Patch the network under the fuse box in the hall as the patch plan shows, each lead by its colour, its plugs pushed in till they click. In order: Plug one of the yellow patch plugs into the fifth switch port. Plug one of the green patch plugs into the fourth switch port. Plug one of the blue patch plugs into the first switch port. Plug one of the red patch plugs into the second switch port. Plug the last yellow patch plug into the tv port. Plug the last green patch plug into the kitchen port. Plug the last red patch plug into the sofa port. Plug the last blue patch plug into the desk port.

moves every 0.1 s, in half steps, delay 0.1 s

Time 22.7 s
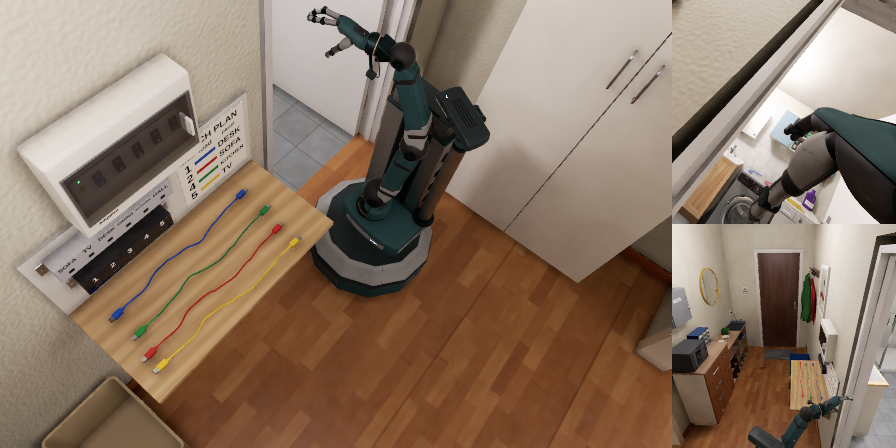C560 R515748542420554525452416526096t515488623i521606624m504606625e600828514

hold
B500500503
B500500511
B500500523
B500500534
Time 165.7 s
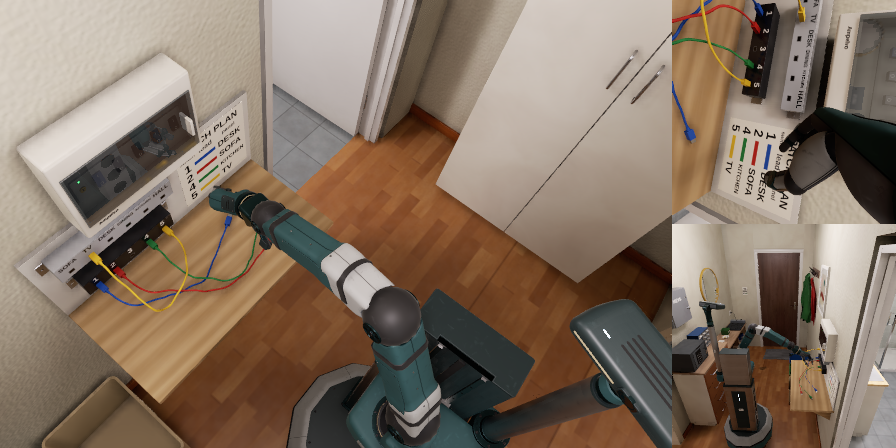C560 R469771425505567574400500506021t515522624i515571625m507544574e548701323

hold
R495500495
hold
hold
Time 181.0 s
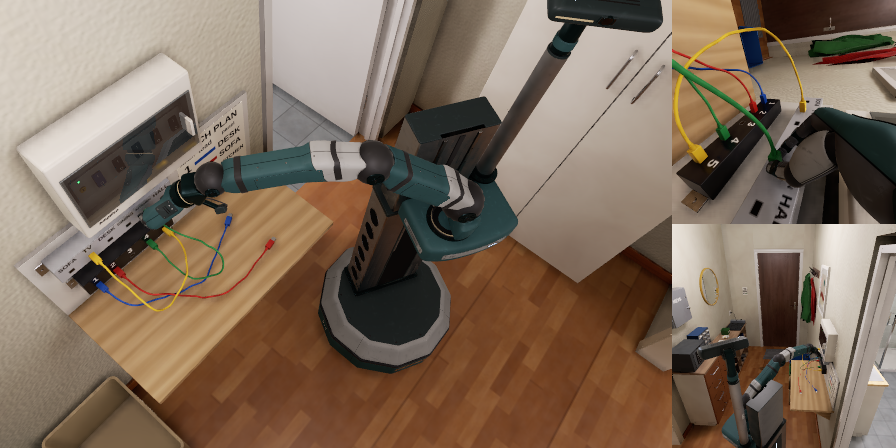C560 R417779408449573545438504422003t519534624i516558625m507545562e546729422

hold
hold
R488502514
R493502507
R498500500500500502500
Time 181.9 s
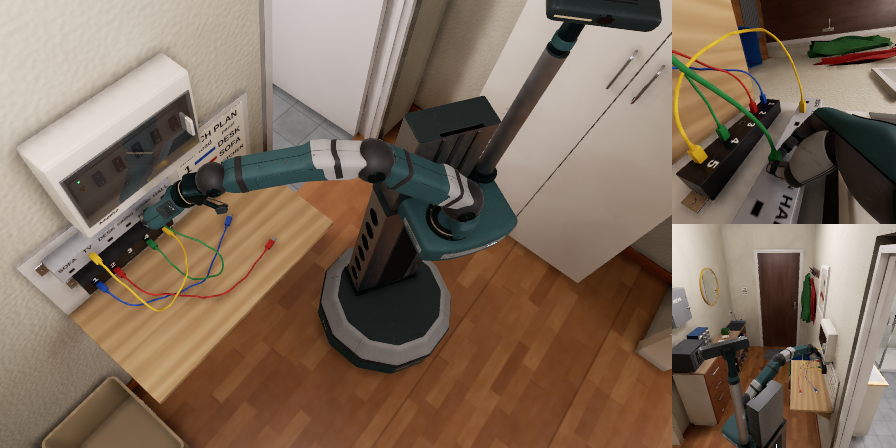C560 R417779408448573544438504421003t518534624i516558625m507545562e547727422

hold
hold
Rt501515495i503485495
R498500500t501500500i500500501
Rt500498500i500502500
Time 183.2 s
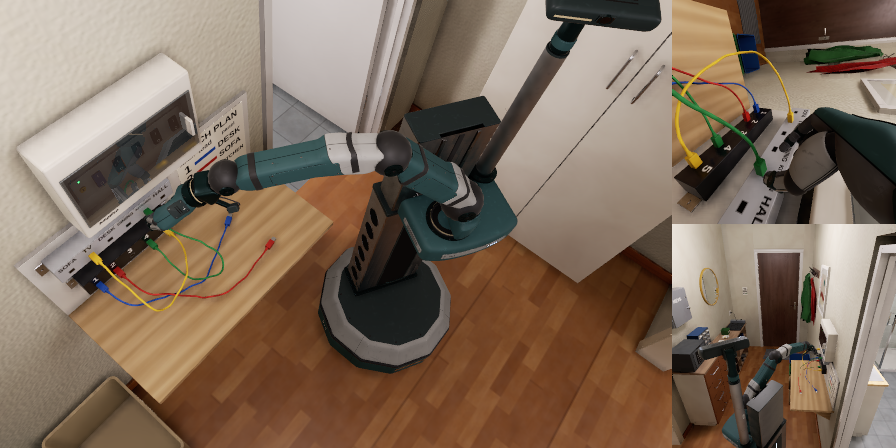C560 R426770403444571543441503419021t515521624i515572625m506544572e554719422

R584502496501494508500m500500502
R587508498501496508500
R579510499501496506500
R548508499
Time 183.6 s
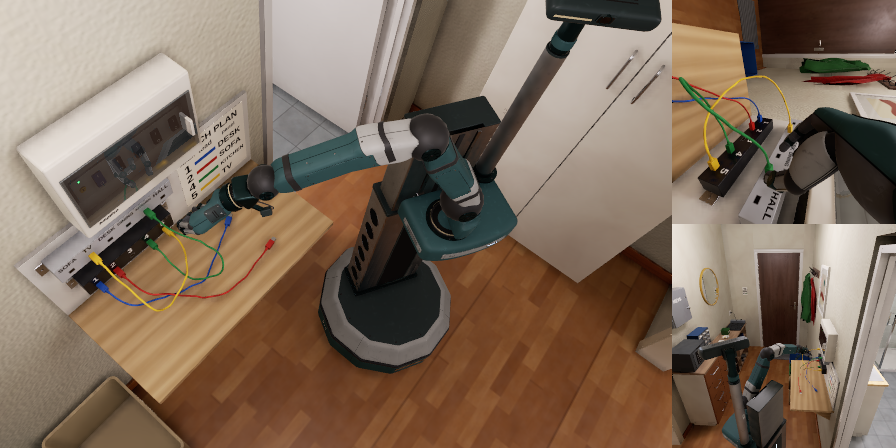C560 R443770402439568541444500417021t515522624i515572625m506543574e571705423

hold
hold
R498500500500500500500
hold
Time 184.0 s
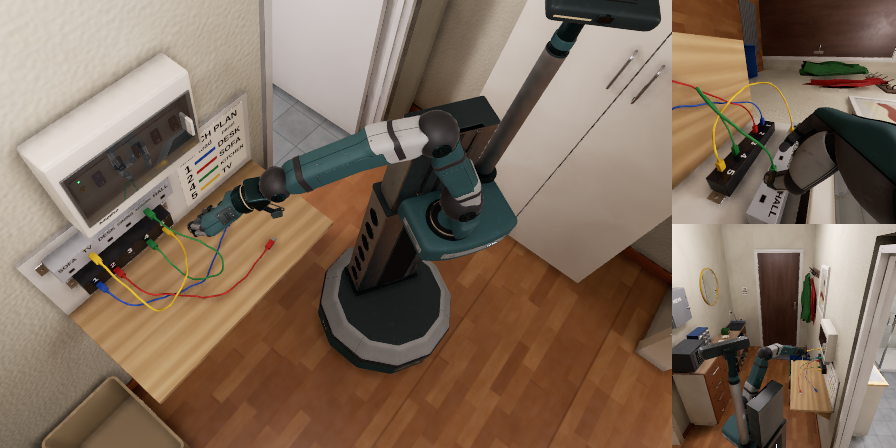C560 R449771402438567540445500416021t515522624i515572625m506543574e576702424

hold
hold
B503500497
B507500493
B512500489
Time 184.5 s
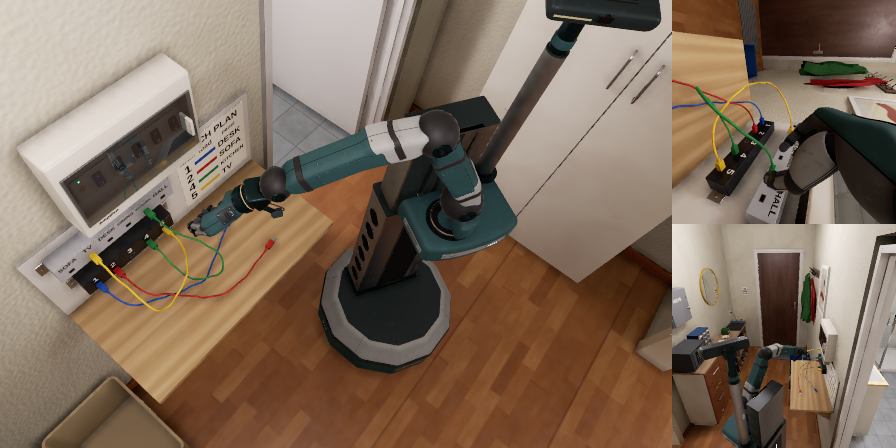C560 R449771402437567540445499416021t515522624i515572625m506543574e576702424

B518500484
B523500479
B528499475
R500500500 B532499471
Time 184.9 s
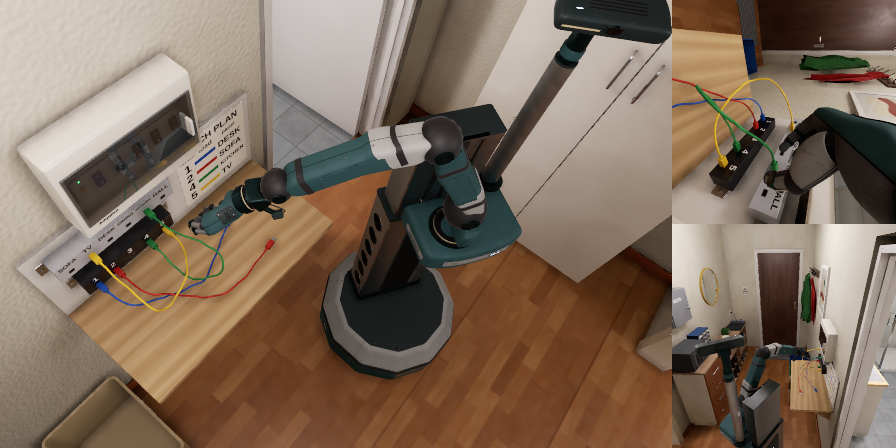C560 R449771403440567543441499419021t515522624i515572625m506543574e577702418

B537499468
B541499463
R500500500 B546498458
B550498454
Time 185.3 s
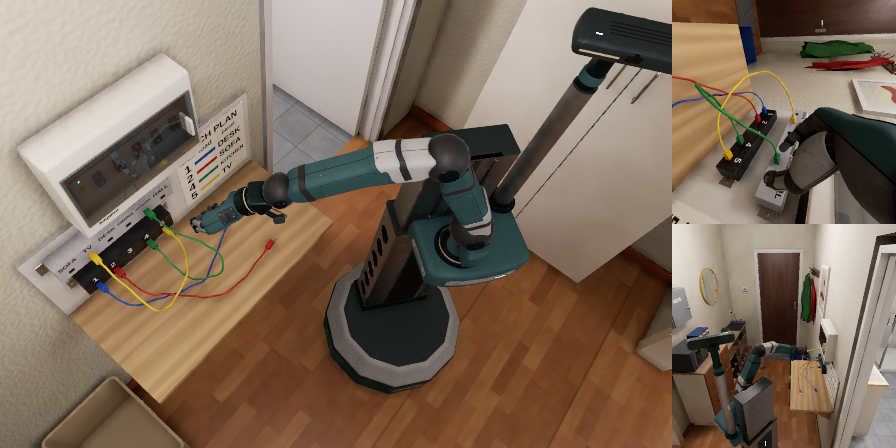C560 R451771404444567549433499426021t515522624i515572625m506543574e580702407

B554498451
B556497448
R500500502 B560497444
R500500502 B563497443
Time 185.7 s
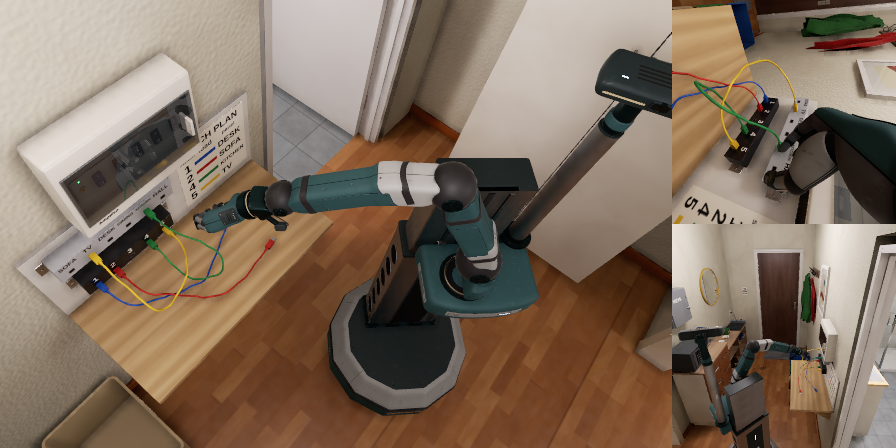C560 R453771407453567557423499437021t515522624i515572625m506543574e581702389

B565496441
B567496438
B570496437
B571496435
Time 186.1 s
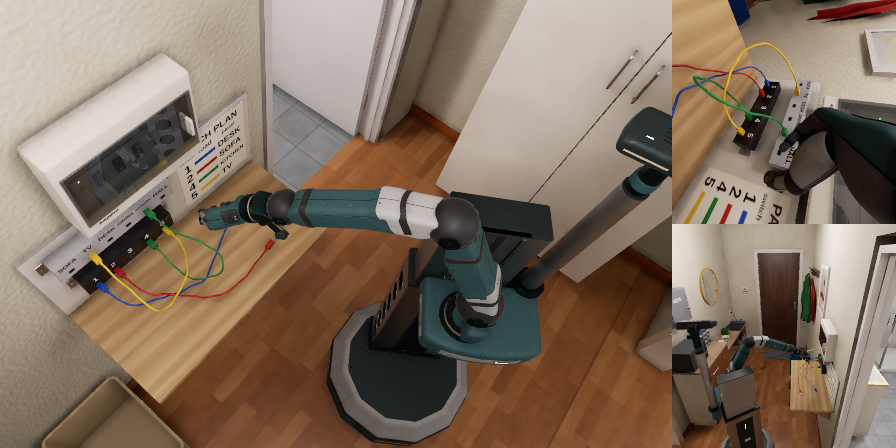C560 R457771409464567565412499452021t515522624i515572625m506543574e579702368

B571495434
B572495434
B573495435
B574495434
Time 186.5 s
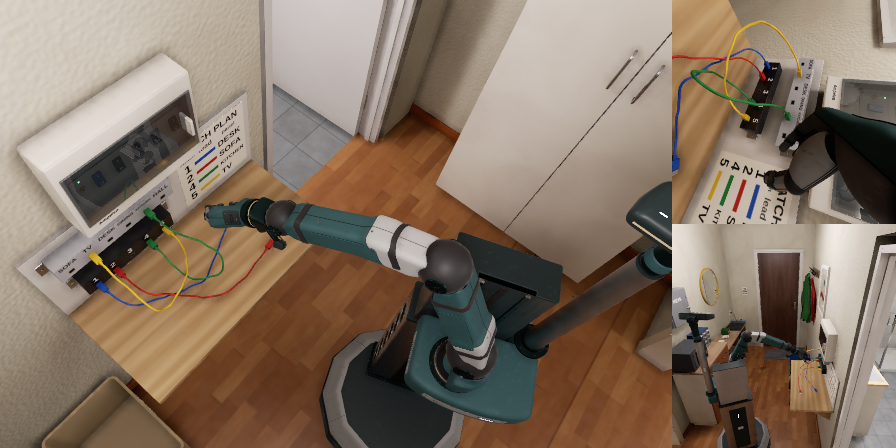C560 R461771411476567571405499469021t515522624i515572625m506543574e573702345

B573495434
B572495435
R500500502 B571495436
B569495438
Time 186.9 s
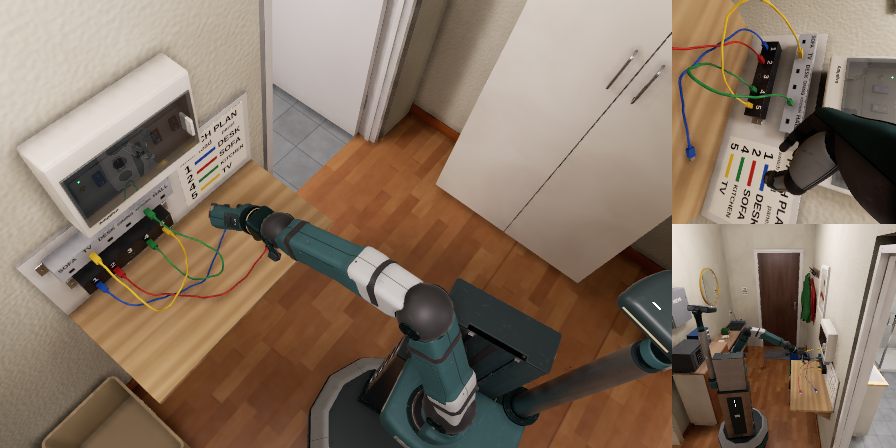C560 R465771411491567574401499489021t515522624i515572625m506543574e561702324

B567496440
B566496441
B563496443
B560496446
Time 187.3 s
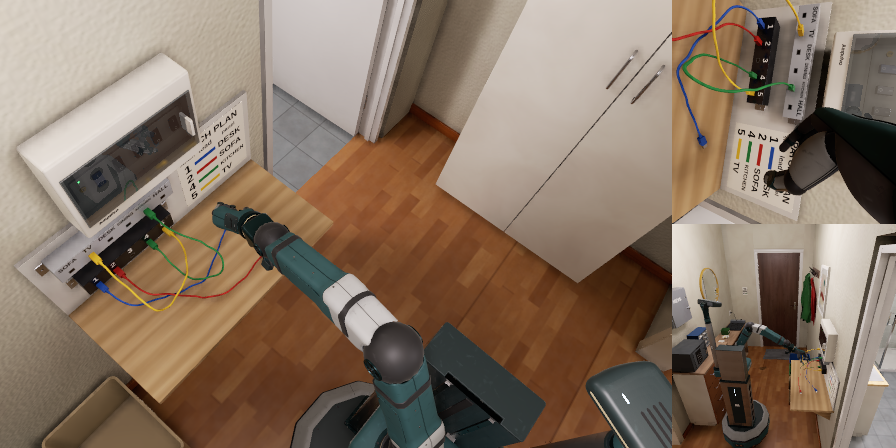C560 R470771410508567574401499511021t515522624i515572625m506543574e547702306

B557497450
B554497453
B551497455
R500500500 B546498460
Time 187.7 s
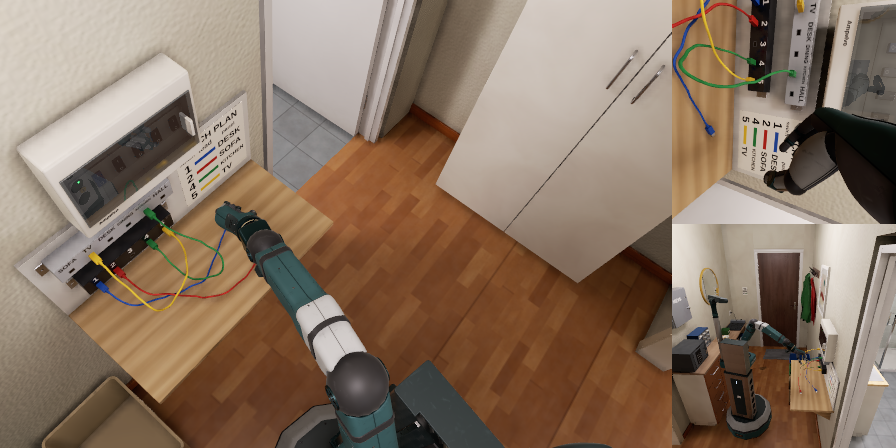C560 R474771409520567572404499528021t515522624i515572625m506543574e532702294

B542498465
B538498468
R500500500 B533499473
B528499479
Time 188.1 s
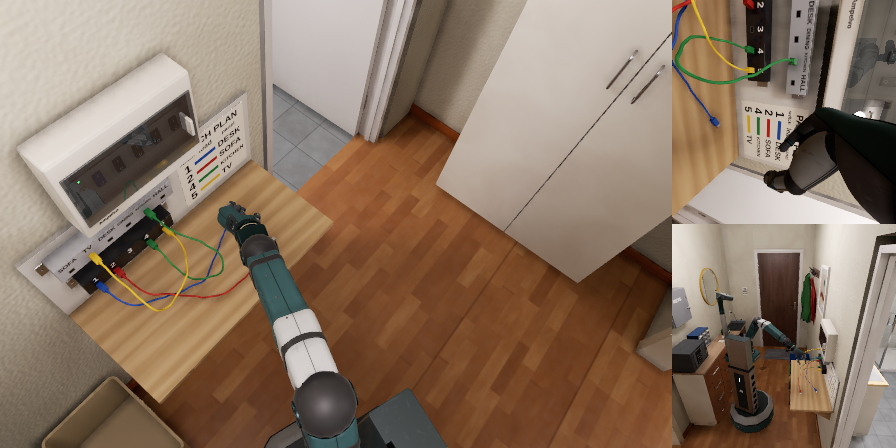C560 R477771408529567569408499540021t515522624i515572625m506543574e520702287

R500500502 B524499482
R498500500 B519499486
R498500498 B513499491
B508499494
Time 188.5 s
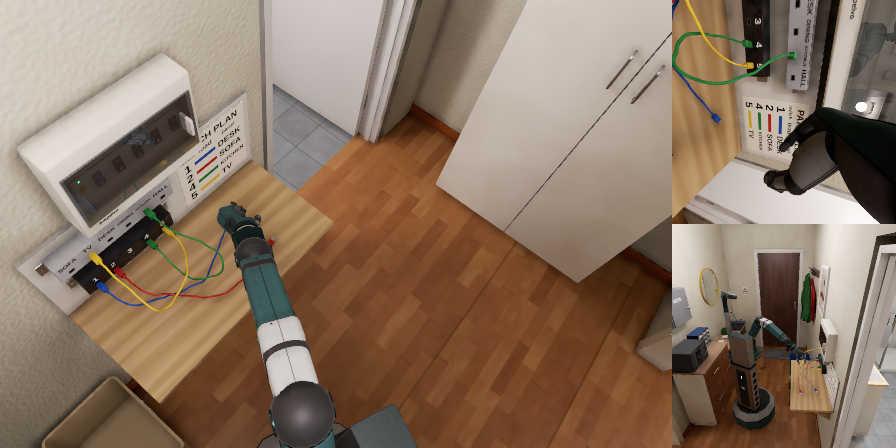C560 R477771407533567567411499545021t515522624i515572625m506543574e512702283

B504500497
hold
hold
hold
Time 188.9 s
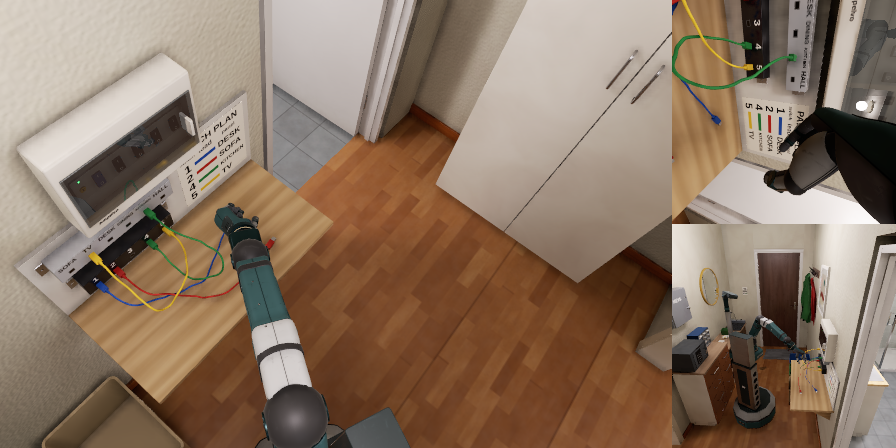C560 R476771406534567566411499546021t515522624i515572625m506543574e511702282

hold
hold
hold
hold
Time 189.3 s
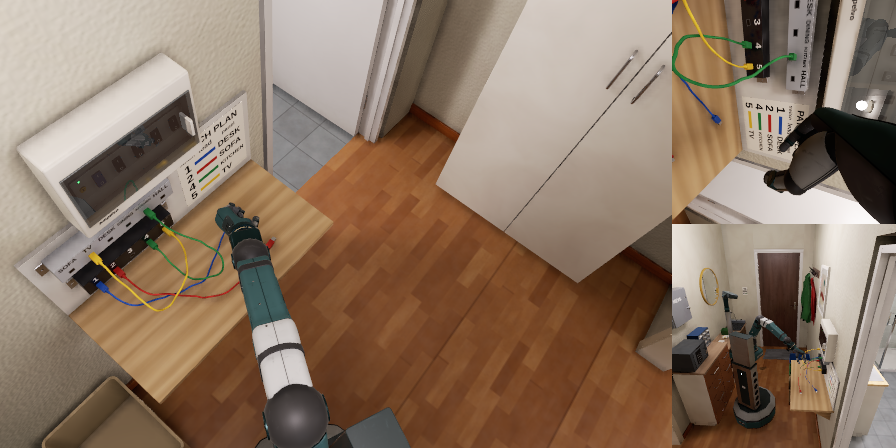C560 R476771406534567566411499546021t515522624i515572625m506543574e511702282

hold
R528500528500506500500
R557506557500512500500
R559534558498512500500
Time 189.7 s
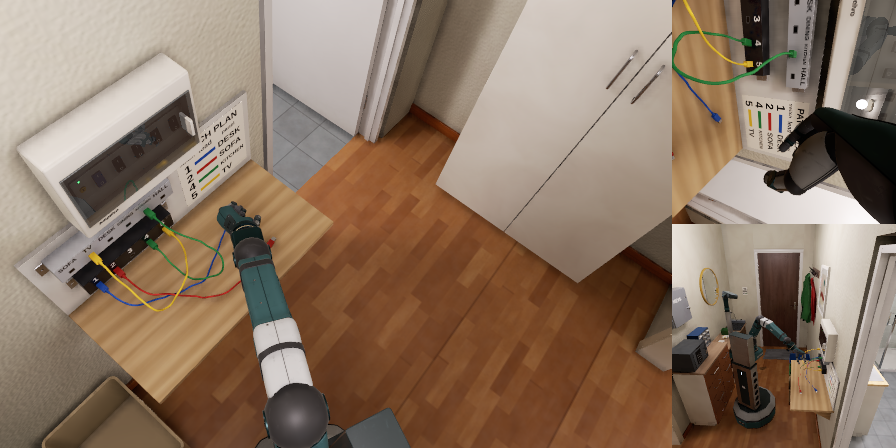C560 R477771407534567566412499547021t515522624i515572625m506543574e511703284

R544562542500508498500
R525582523
R511594508500502500500
R504596501
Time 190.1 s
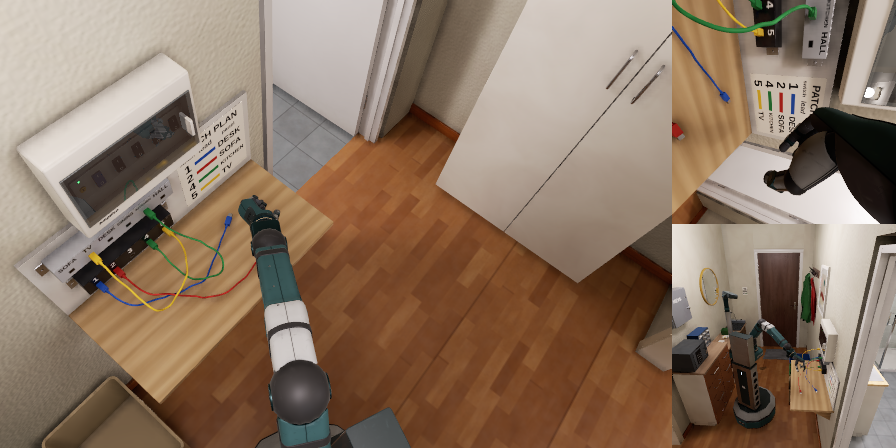C560 R489783418540567563415500553021t515522624i515572625m506543574e512709294

R502596500
R500596500
R498596498
R495590495
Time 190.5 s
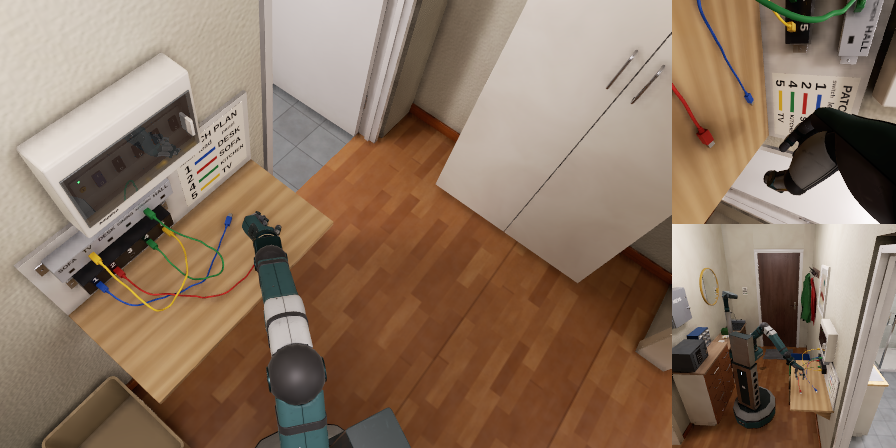C560 R489804419540567562416500554021t515522624i515572625m506543574e510716302

R492582489
R485564478500496500500
R478544471500494500500
R485522478
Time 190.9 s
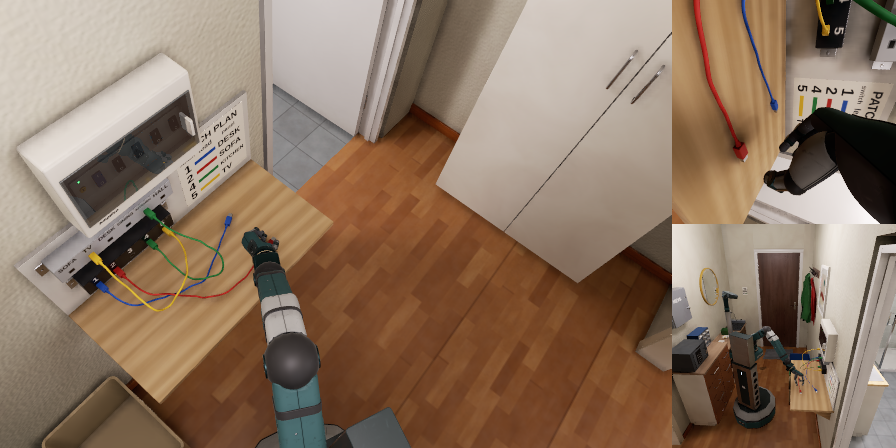C560 R487822416539567563415500553021t515522624i515572625m506543574e508723308

hold
hold
hold
hold
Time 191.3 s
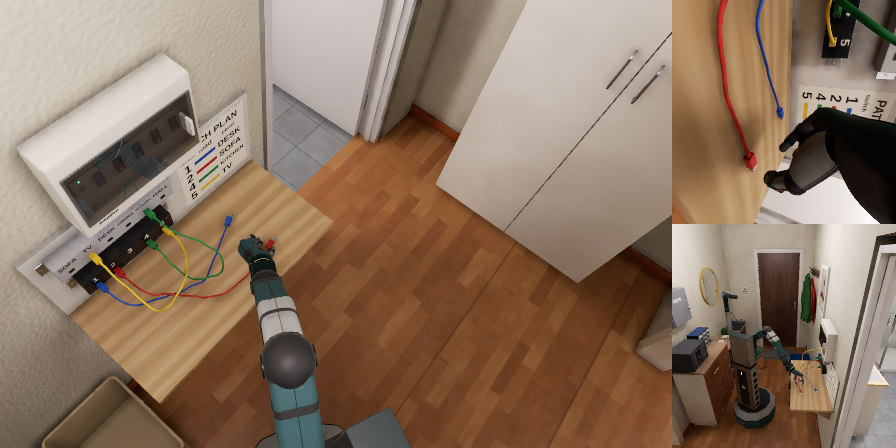C560 R485825413538567563414500552021t515522624i515572625m506543574e507724308

hold
R498498500
hold
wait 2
R503522508
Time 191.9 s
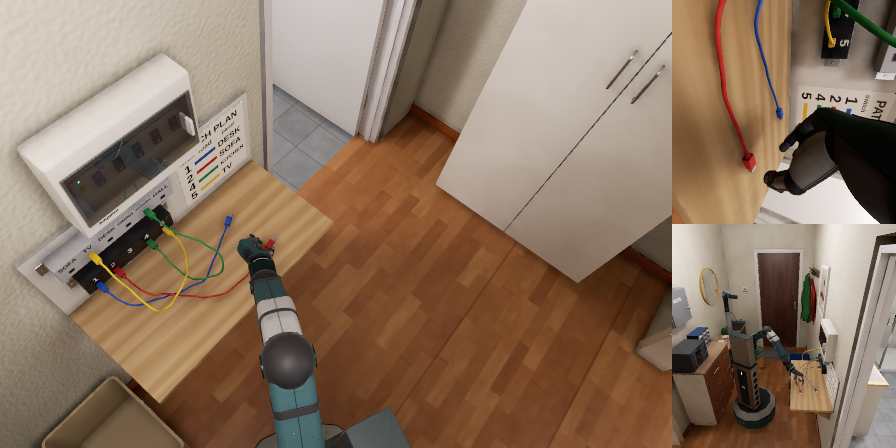C560 R485825413538567563414500552021t515522624i515572625m506543574e507724308

R505546518500502500500
R505550521
R507542517t500505500i500495500
R508532513502502500500
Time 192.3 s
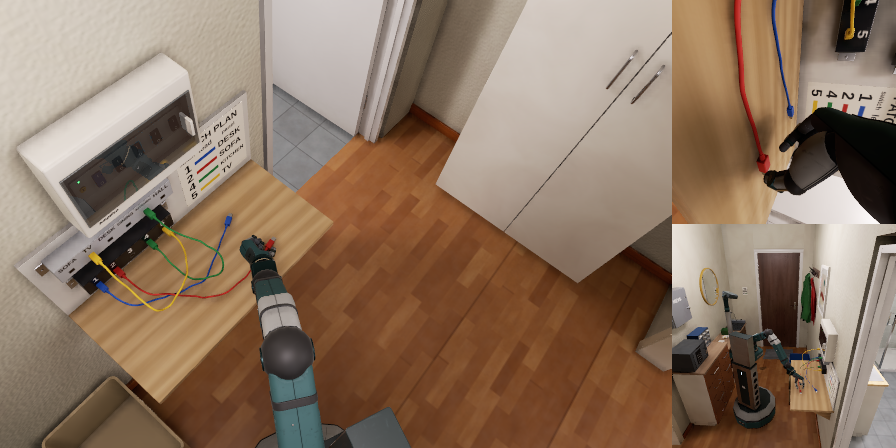C560 R486834417539567563415500552020t515522624i515572625m506543574e506729312

R508524511i500495500
R505514507t500504500i500495500
R500504502t500504500i500495500
Ri500494500
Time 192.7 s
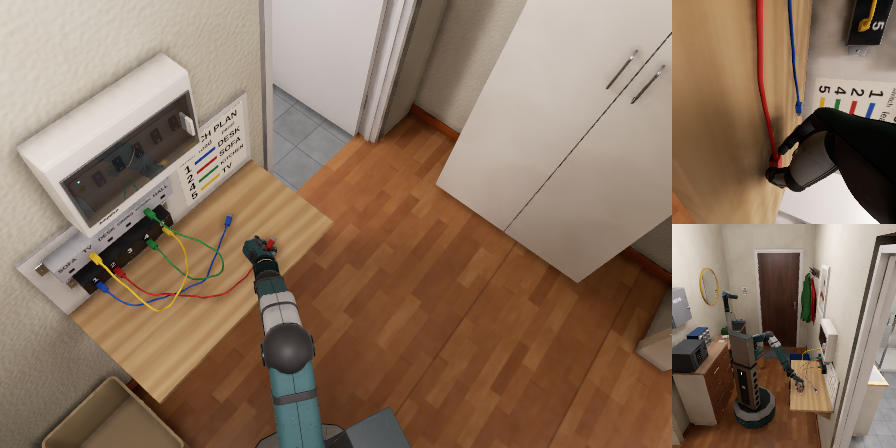C560 R488838419539567563415500553011t515528624i515565626m506544574e506734315

Rt500504500i501494500
Ri501494500
Rt500504500i501494500
Rt500502499i500496498
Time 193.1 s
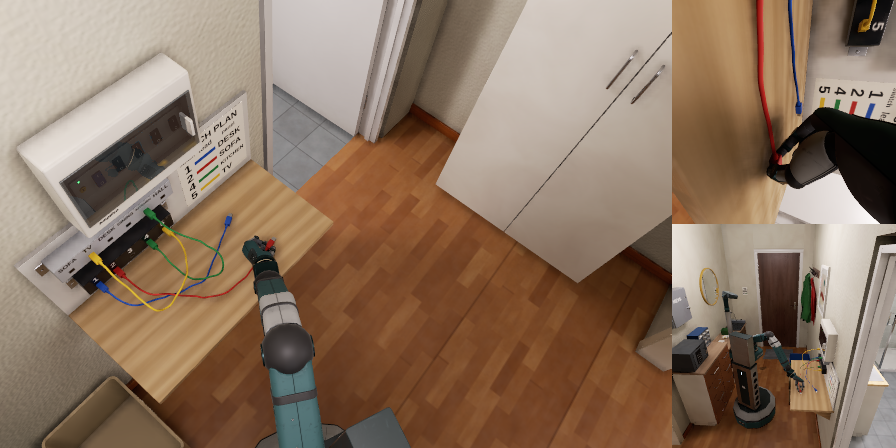C560 R487838419539567563415500553006t516531624i516560626m506544574e506734315

Rt500507498i501493497m500500498
Rt501512496i502489495m500500497
Rm500500497
Rm500500497
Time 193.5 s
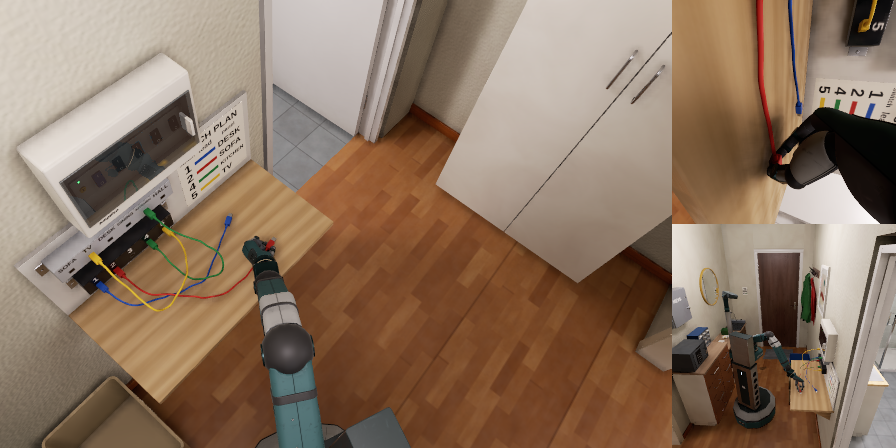C560 R487838419539567563415500553004t516532624i516558625m506544572e506734315

Rm500500497
R501494496i501489497m500500497
R503460479m500500497
R506424459
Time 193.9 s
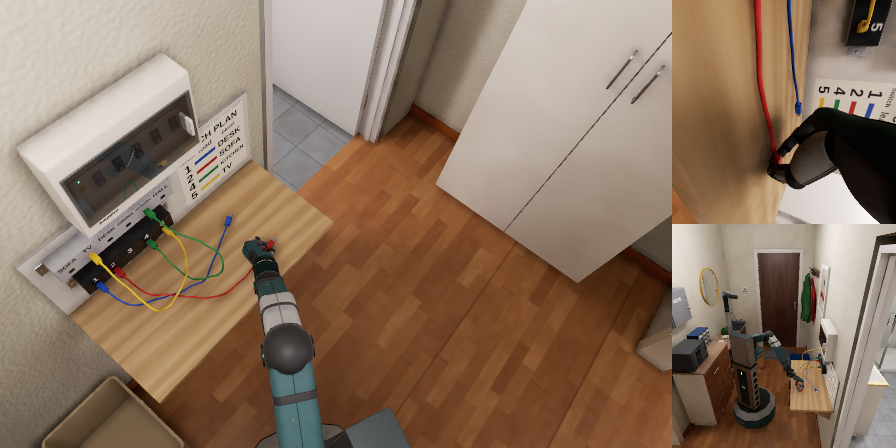C560 R487838419539567563415500553004t516532624i516558625m506544569e506734315

R506412441500498500500m500500497
R506418428
R505424424498498500500m500500497
R501424423498496500500
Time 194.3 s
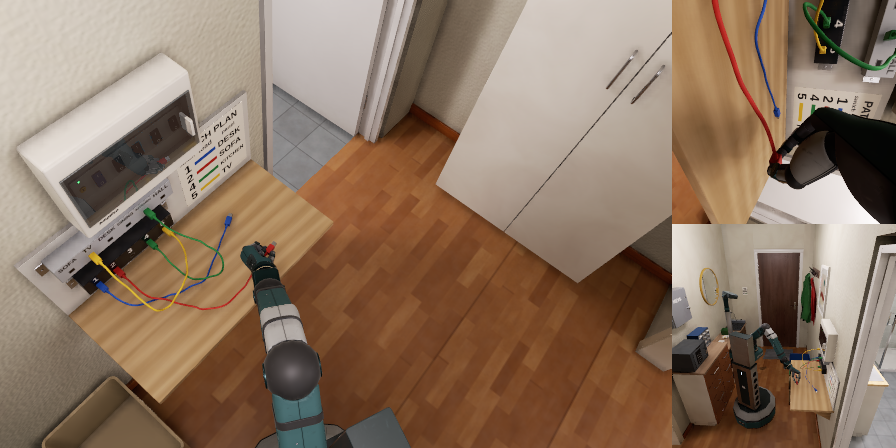C560 R488818405538567564415499552004t516533624i516558626m506544566e508717303

R491418435498496500500m500501498
R479412451496494501500
R466410473496494501500
R452406493496492503500
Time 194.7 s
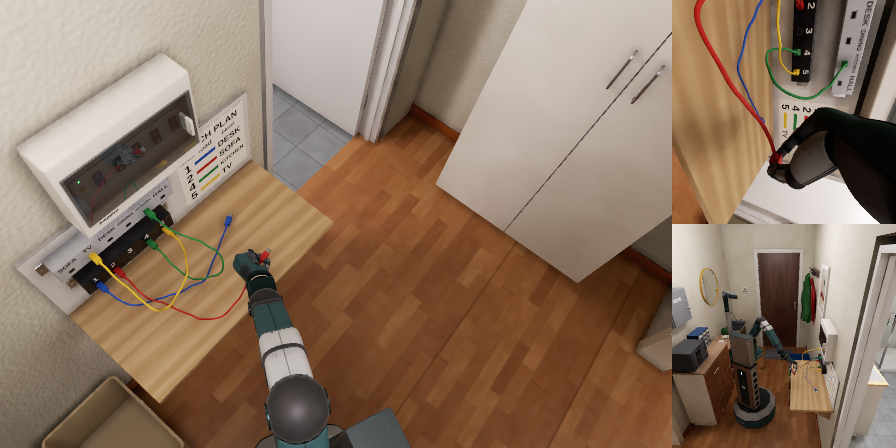C560 R485800392536568564413500549004t516533624i516558626m506545564e511704285

R448406503496492501500
R445406508496492501500
R445408510496494503500
R447416510496494503500
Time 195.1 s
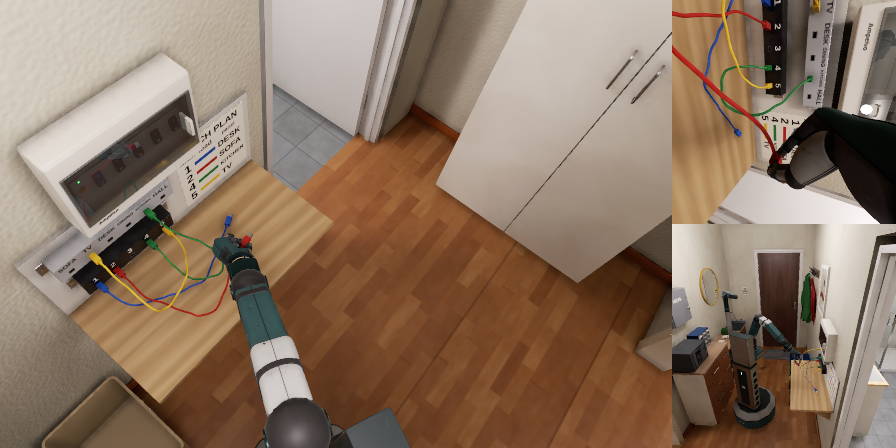C560 R473779393531569565410500544004t516533624i516558626m506545563e511699276

R467450507
R486482502
hold
hold
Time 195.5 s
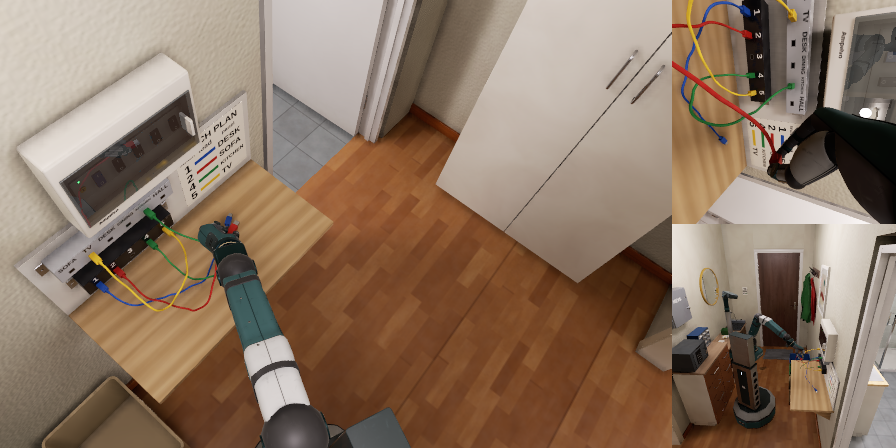C560 R468770394530571564409500542004t516533624i516558626m506545563e511699274

hold
hold
hold
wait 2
B504500506
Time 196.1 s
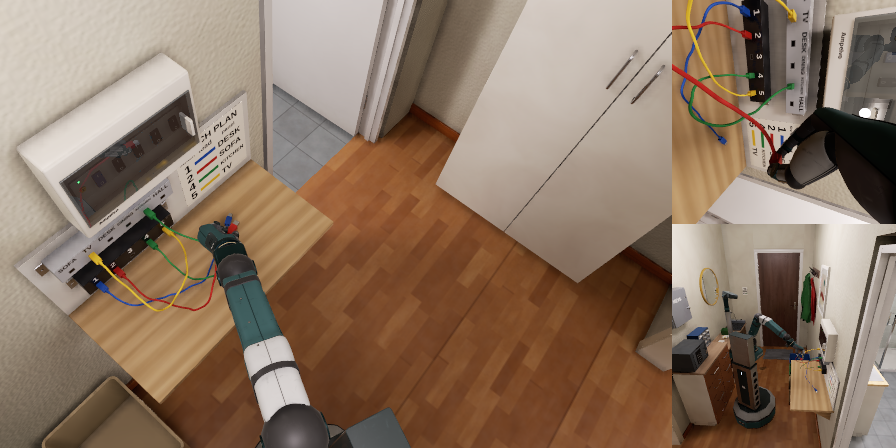C560 R467770394529571564409500542004t516533624i516558626m506545563e511699274

B513500521
R495500497500500500500 B524501539
B532502552
B534502555
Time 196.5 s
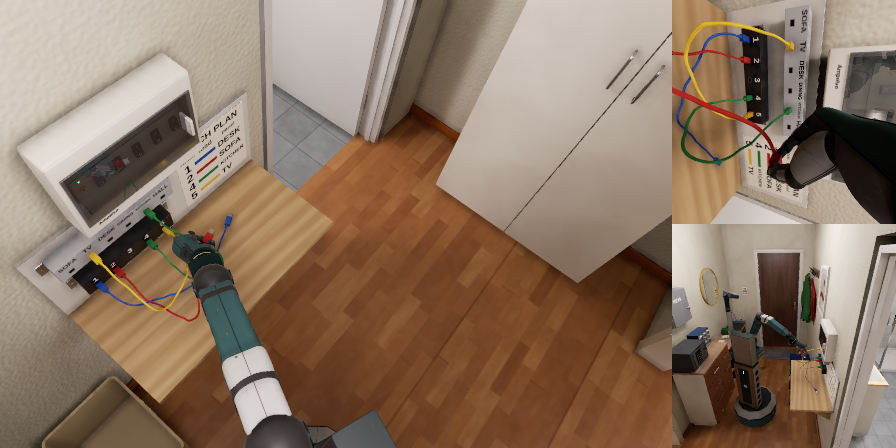C560 R454770387525571566407500536004t516533624i516558626m506545563e504699270

B529501547
B520501531
B508500514
R505500503 B497500505
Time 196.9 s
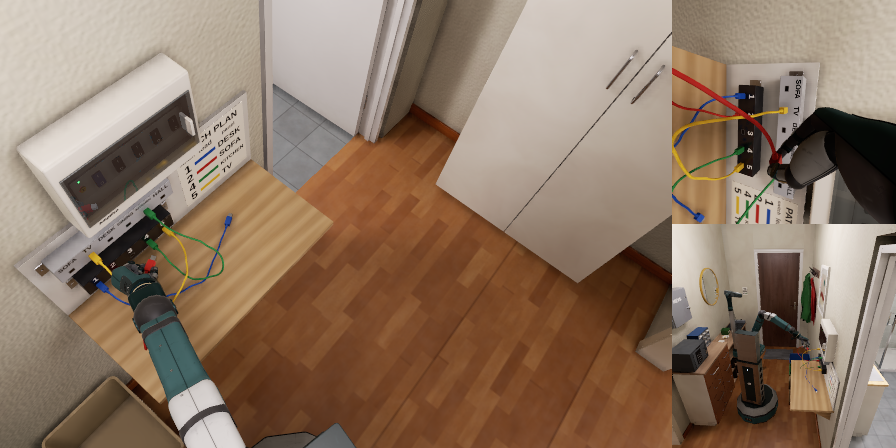C560 R424770366516571569402500522004t516533624i516558626m506545563e491699259

B489500506
B483500513
B477500520
R500500500 B470500527
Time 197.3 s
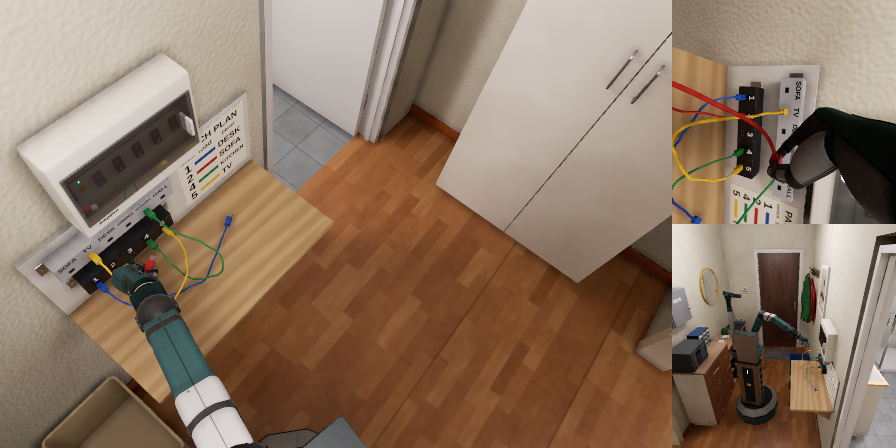C560 R425770367514571569402500519004t516533624i516558626m506545563e494699261

R500500500 B464499533
B458499538
B454499541
B448498547
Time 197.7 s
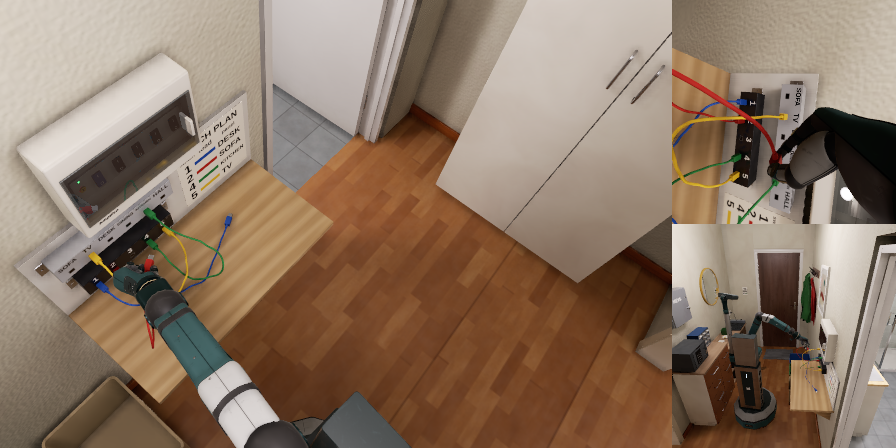C560 R425770368506571570400500509004t516533624i516558626m506545563e504699268

B444497552
B440497554
B436497556
R500500500 B434497558
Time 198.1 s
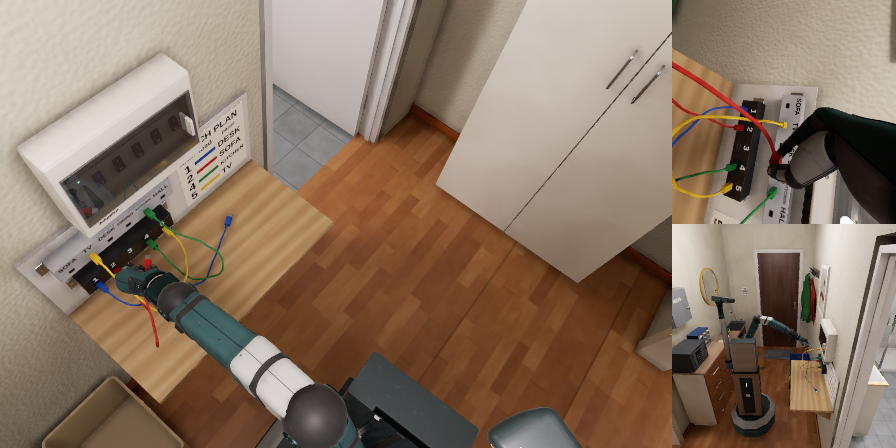C560 R424770368495571571400500493004t516533624i516558626m506545563e518699282

B432496562
B430496564
R498500500 B429496563
B428496563
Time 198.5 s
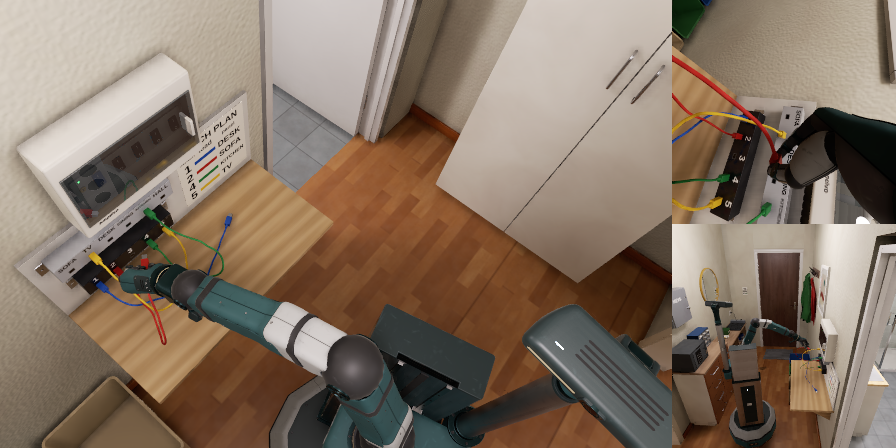C560 R424770368481571568403500474004t516533624i516558626m506545563e532699301

B428496564
B429496563
B431496562
B433496560
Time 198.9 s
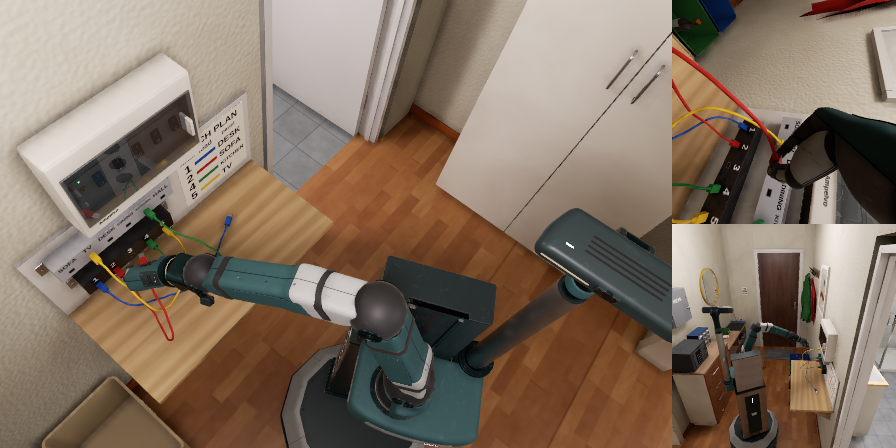C560 R423770369468571563411500455004t516533624i516558626m506545563e542699324

B437496557
B440496553
B443497549
B447497545
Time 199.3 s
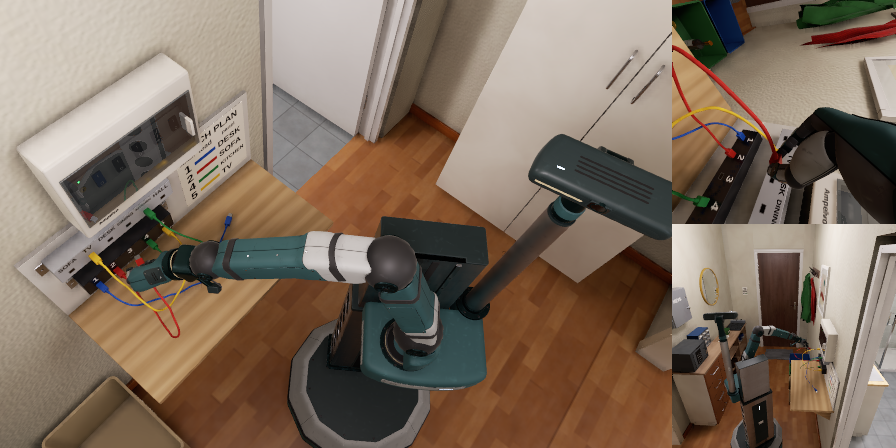C560 R422770368458571557420500440004t516533624i516558626m506545563e547699346

B453497542
B458498537
R500500500 B464498530
B469498526
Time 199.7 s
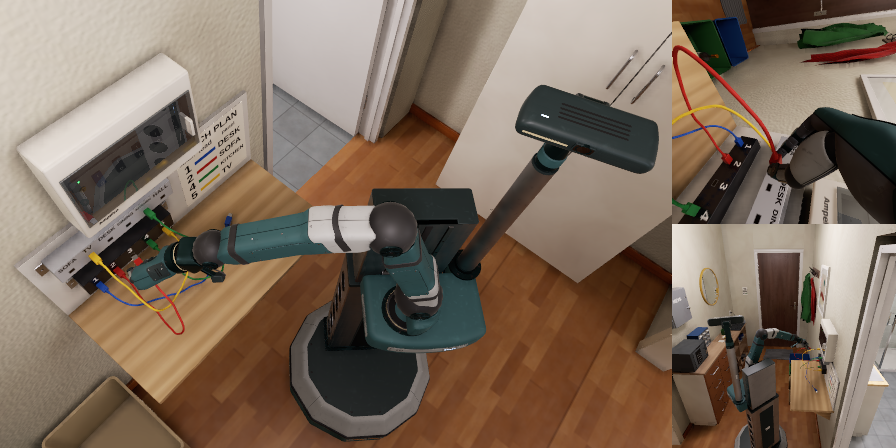C560 R422770369452571551427500431004t516533624i516558626m506545563e549699363

B475499520
B482499513
R500500500 B489499510
hold
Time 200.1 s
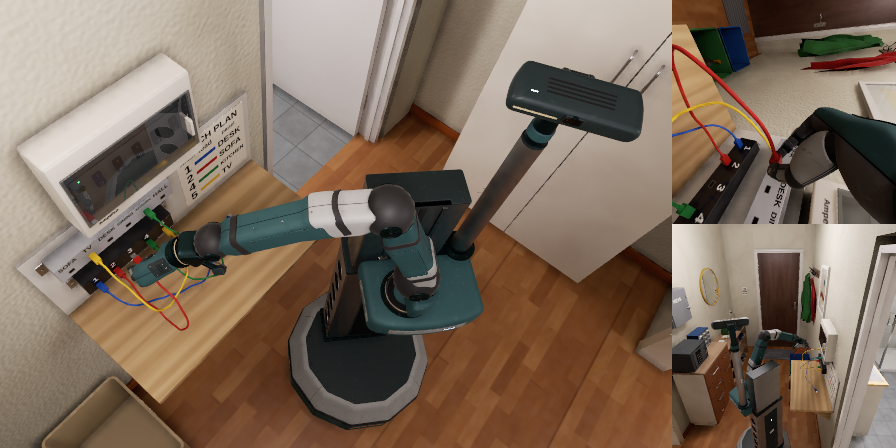C560 R421770370448571548432500427004t516533624i516558626m506545563e548699373

hold
R500500498
hold
hold
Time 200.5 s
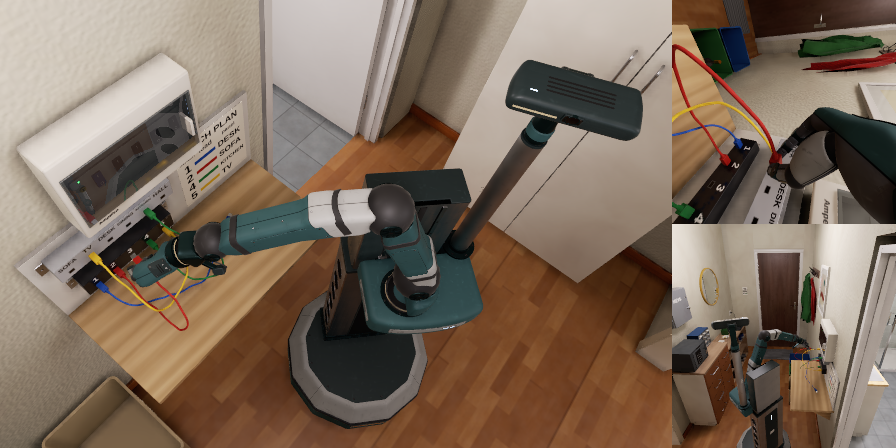C560 R421770370448571548432500427004t516533624i516558626m506545563e548699374

Rt500510497i502488495m500500499
hold
hold
hold
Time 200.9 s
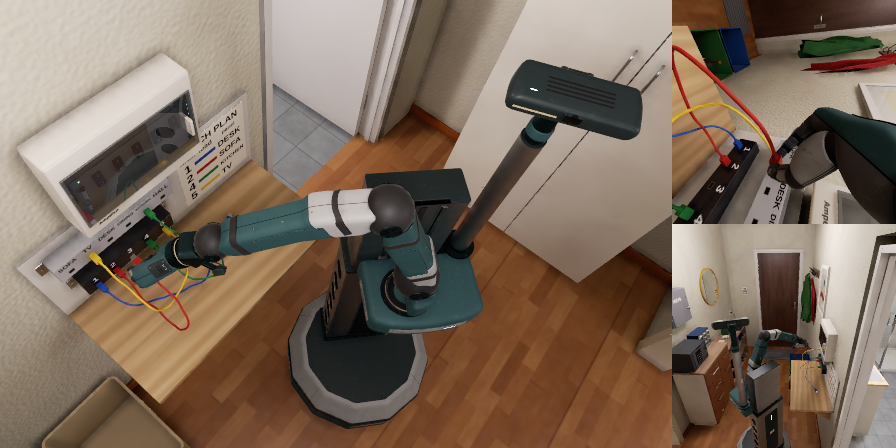C560 R421770369448571548432500426005t515532624i516558625m506545563e548699373

hold
hold
R466510487500498500500
R432520473500496498500
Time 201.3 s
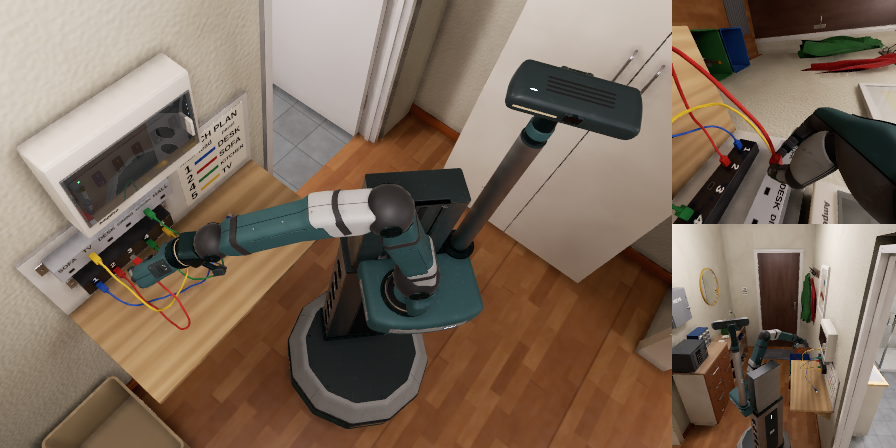C560 R421770369448571548433500426005t515532624i516558625m506545563e548699373

R419528469
R425524468500496500500
R433518471500496500500
R438518475
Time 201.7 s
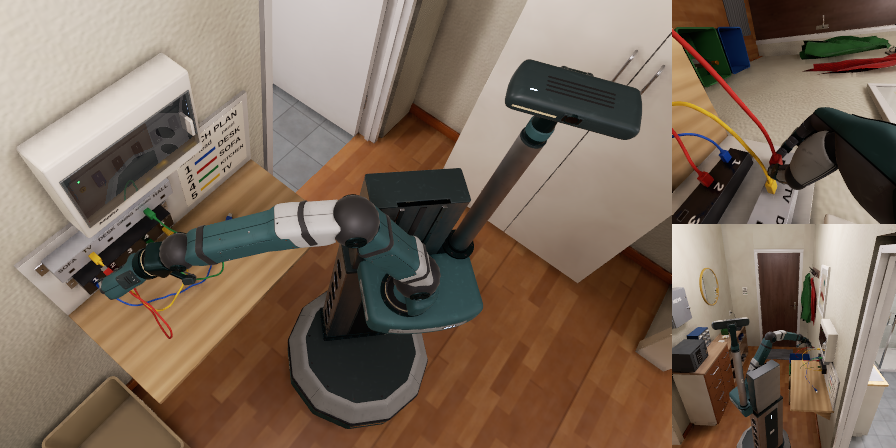C560 R406775364448572547434501425005t515532624i516558625m506545563e533707371

R445518480
R454512486t502511497i502489497
R463506497
R471502506500502500500
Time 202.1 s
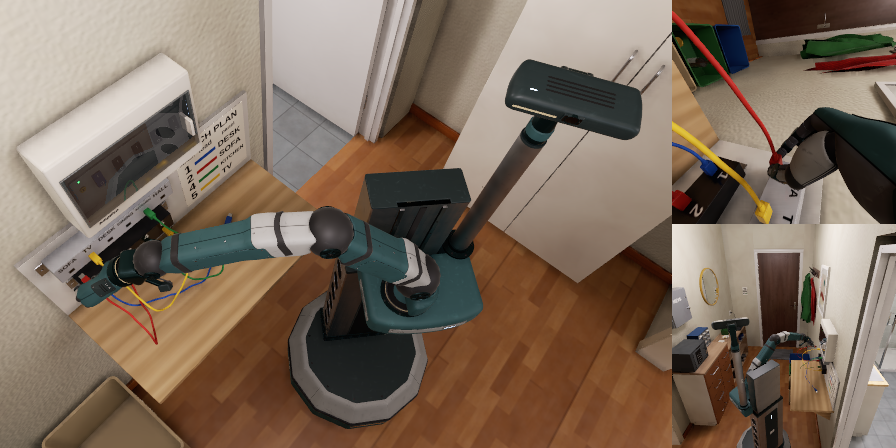C560 R393779360448572546435501424005t515532624i516558625m506545563e522716369

R483502508
hold
R500498500500500502500
hold
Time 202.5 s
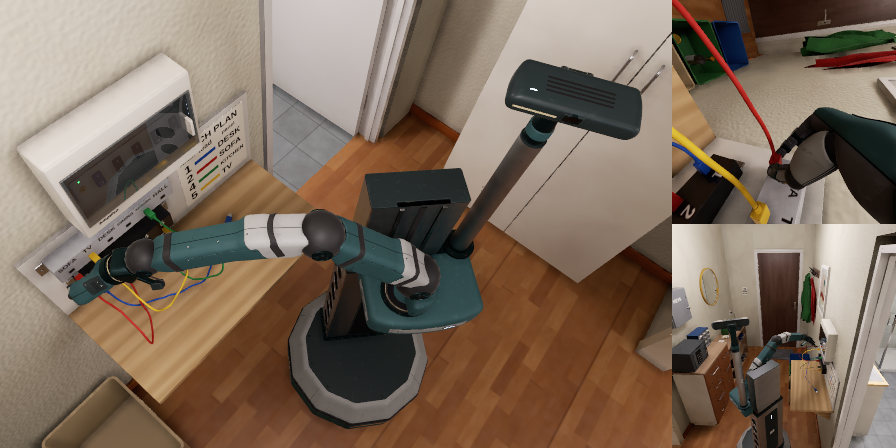C560 R389779361448572546434501425005t515532624i516558626m506545562e519720369

hold
hold
R500500500499500504500
R498500502499500506500
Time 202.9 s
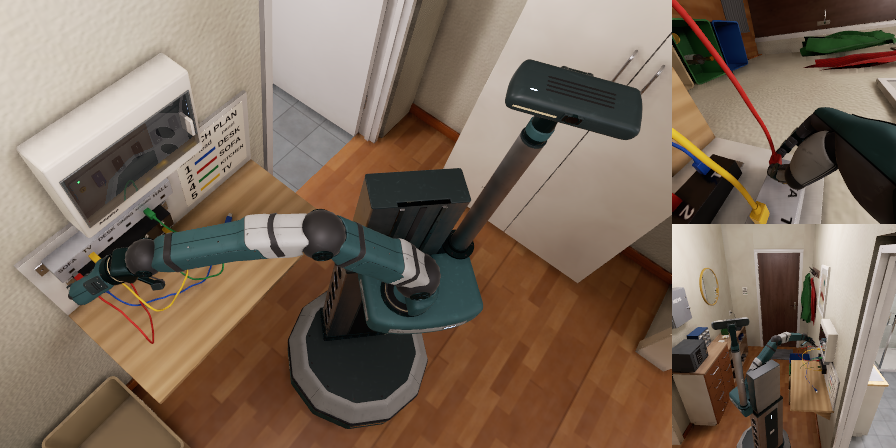C560 R389779361448572546434501425005t515532624i516558626m506545562e519720369

R496500503
R494500503
R495500505500502500500
R495500505
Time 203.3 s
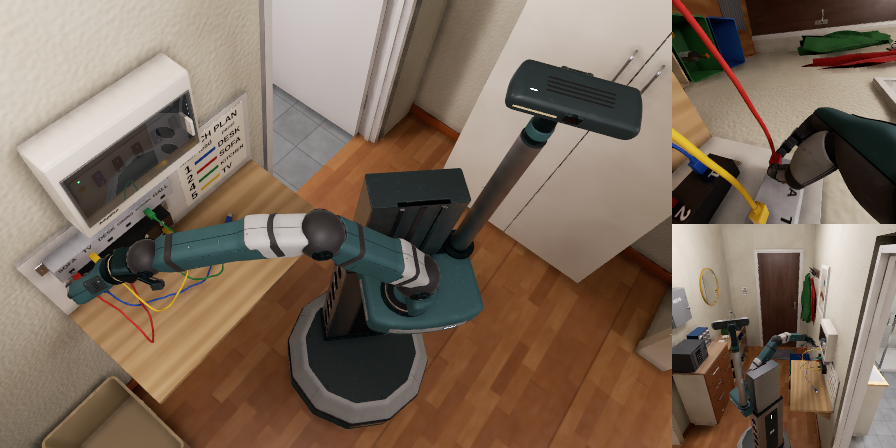C560 R388779361446571546434499425005t515532624i516558626m506545562e519720369

R494498503
R494500503
R497500505
R497500505
